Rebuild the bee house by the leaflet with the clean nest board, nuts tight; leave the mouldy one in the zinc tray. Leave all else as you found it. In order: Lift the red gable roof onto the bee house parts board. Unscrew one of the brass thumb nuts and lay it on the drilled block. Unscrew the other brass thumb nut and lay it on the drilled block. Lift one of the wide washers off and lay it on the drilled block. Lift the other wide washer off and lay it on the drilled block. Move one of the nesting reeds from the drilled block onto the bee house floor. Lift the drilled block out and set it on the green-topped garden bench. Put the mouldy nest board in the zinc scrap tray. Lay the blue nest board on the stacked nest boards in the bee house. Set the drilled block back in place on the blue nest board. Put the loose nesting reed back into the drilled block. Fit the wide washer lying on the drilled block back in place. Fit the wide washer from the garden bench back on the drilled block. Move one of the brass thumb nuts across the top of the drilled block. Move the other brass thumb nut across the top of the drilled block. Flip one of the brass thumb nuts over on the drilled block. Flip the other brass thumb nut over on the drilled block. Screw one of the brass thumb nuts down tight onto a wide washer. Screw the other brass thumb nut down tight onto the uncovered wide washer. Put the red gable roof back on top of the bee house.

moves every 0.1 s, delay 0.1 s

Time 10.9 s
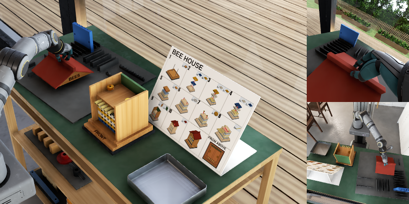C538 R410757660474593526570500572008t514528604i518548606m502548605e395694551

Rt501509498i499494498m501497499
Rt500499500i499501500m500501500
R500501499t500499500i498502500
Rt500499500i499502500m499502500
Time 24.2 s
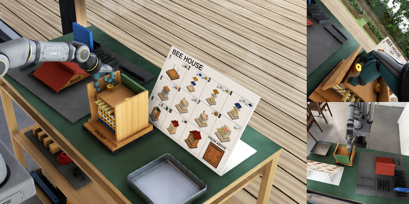C538 R462738585500600500577500564032t513511604i512573605m505537563e394667511

R487499485i501493500
R495499481i500492500
R505499480i499494500
R509500484i499497500
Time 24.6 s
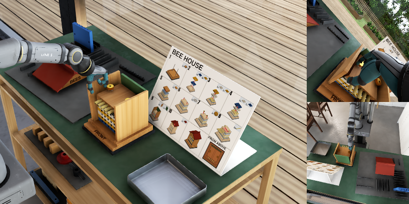C538 R458738580500600500576500565029t513510604i514567605m505537563e389665509

R507500491i500501500
R503500497i500503500
hold
hold
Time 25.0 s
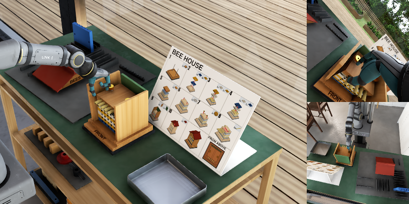C538 R460738577500600500576500564029t513511604i513567605m505537563e388665508

hold
R507500500
R514500501
R518500505
R515500511
